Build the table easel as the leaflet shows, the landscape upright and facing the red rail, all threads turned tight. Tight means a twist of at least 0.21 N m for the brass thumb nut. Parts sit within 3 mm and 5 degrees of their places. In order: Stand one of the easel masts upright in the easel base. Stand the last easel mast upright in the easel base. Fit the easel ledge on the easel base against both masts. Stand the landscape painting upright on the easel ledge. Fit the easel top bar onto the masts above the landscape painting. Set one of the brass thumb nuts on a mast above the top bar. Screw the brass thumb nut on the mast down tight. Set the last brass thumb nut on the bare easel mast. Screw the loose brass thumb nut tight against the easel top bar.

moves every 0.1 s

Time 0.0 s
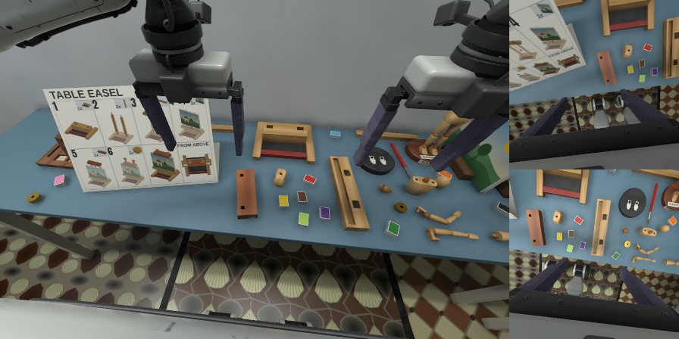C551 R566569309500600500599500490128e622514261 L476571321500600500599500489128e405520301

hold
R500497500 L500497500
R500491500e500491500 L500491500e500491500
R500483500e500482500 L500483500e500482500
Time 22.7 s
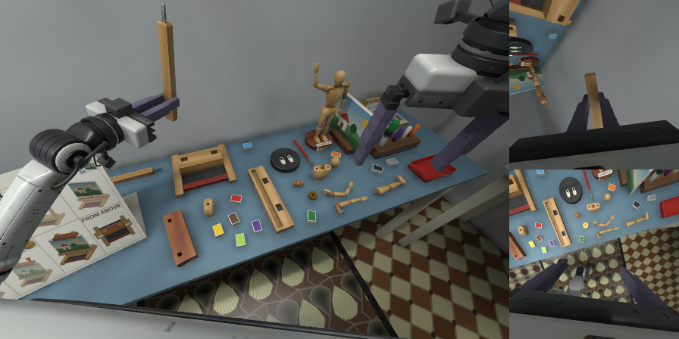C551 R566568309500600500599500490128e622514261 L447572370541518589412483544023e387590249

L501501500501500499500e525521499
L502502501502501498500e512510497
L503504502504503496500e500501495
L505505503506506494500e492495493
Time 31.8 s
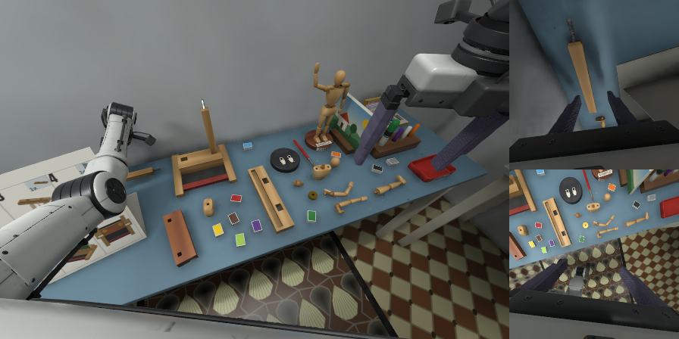C551 R566568309500600500599500490128e622514261 L375642357453586483533500406064e428577296

hold
hold
hold
L501504500
L500508500
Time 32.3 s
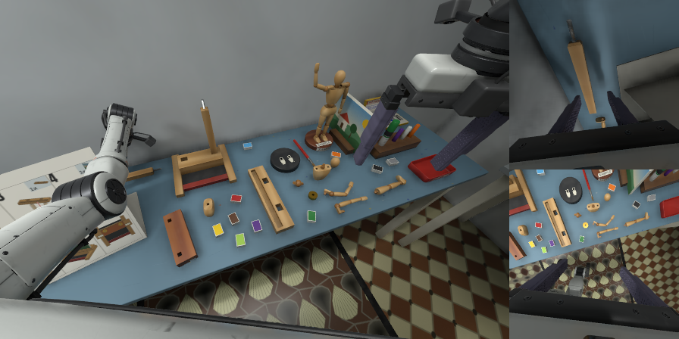C551 R566568309500600500599500490128e622514261 L376643357453587484533500406064e428577296

L500512500
L500513500
L500512500
L500508500
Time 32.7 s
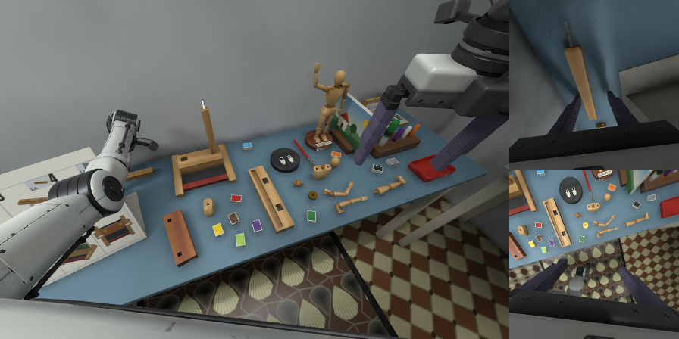C551 R566568309500600500599500490128e622514261 L376648357453586483533500406064e427575297

hold
hold
L500500501500500500460
L500501501500500500460
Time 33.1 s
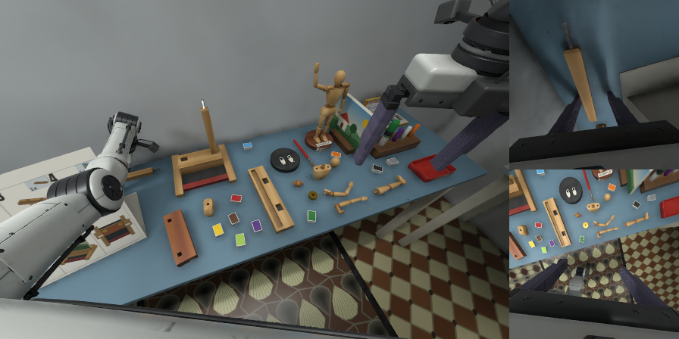C551 R566568309500600500599500490128e622514261 L376649357453586483533500406064e426575297

L500500500500500500460
L500500499500500500460
L500500499500500500465
L500500500
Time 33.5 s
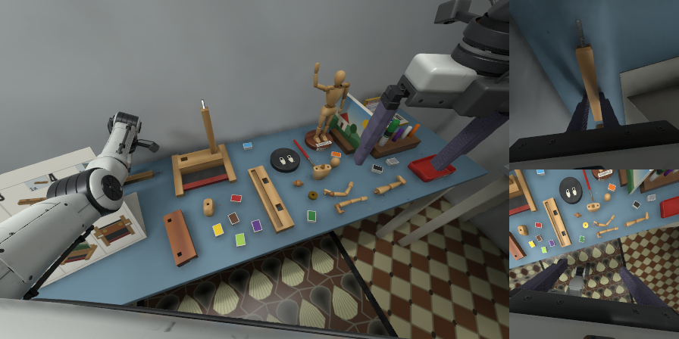C551 R566568309500600500599500490128e622514261 L376649357452586483533500406024e426575297

hold
hold
L500499501
L500494501
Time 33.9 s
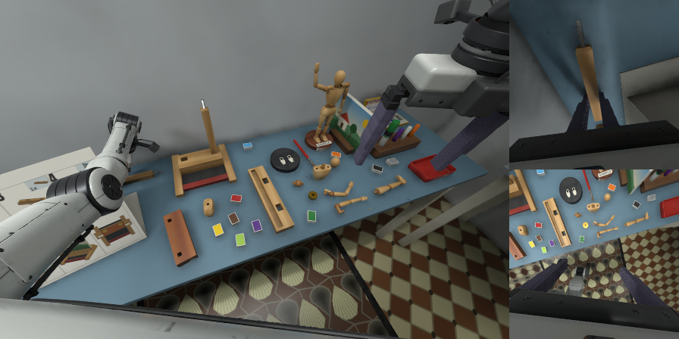C551 R566568309500600500599500490128e622514261 L376649357453586483533500406023e426575297

L500487500
L500480499
L500475500
L500478500
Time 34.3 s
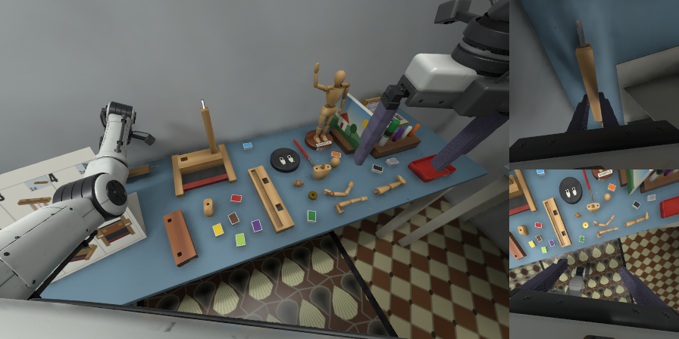C551 R566568309500600500599500490128e622514261 L376640357453587484533501406023e428577296

L500484500
L500492499
L500497500
hold
hold
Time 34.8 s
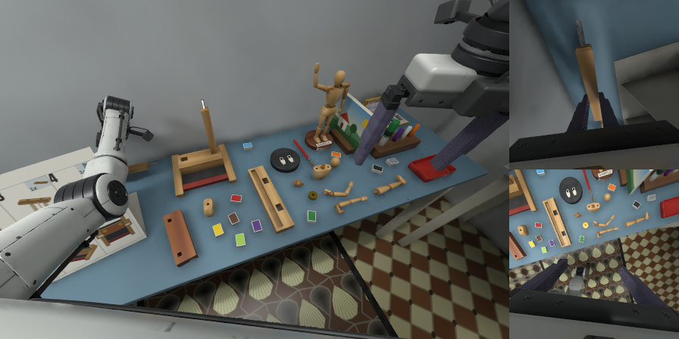C551 R566568309500600500599500490128e622514261 L376637357453586484533500406023e428578296

hold
hold
Le490500498
Le484500496
Le484500496
